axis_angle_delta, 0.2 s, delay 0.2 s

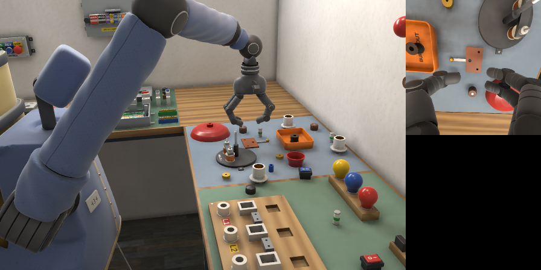R 632 260 70, -1 -2 -100, -99 -13 2, 48, tips 0 -36 159, 15 35 160, -15 34 160. Base. Camera 509 -975 571, -3 92 -40, 100 1 -4

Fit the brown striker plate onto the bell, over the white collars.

position: -0.1 -0.1 -4.0; rotation: 0.67 -0.74 0.10 0.5; gripper: 4.8; thumb: 0.0 0.0 -0.1; index: 0.0 0.0 0.0; middle: 0.0 0.0 0.0
base: 0.0 0.0 0.0
